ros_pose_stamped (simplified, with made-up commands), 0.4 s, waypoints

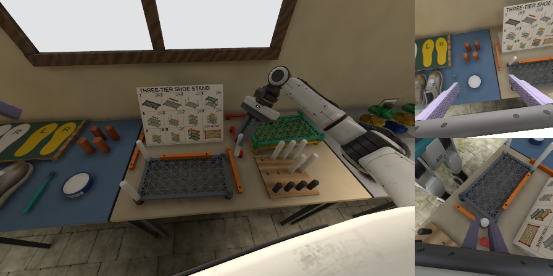R 477 -242 165, -17 47 -87, 94 33 -1, 21. L 479 368 419, 41 -7 -91, -18 -98 0, 128. Base. Head -15 47. Camera 147 -21 584, 66 -18 -73, -26 -97 0
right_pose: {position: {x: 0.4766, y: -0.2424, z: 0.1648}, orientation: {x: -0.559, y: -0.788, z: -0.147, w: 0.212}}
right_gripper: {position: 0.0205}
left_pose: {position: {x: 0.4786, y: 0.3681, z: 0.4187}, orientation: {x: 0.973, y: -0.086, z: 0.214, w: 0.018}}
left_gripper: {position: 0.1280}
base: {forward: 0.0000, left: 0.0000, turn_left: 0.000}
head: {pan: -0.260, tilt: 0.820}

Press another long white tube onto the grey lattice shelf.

right_pose: {position: {x: 0.5103, y: -0.1920, z: 0.1525}, orientation: {x: -0.563, y: -0.785, z: -0.148, w: 0.211}}
right_gripper: {position: 0.0000}
left_pose: {position: {x: 0.4788, y: 0.3680, z: 0.4186}, orientation: {x: 0.973, y: -0.086, z: 0.215, w: 0.018}}
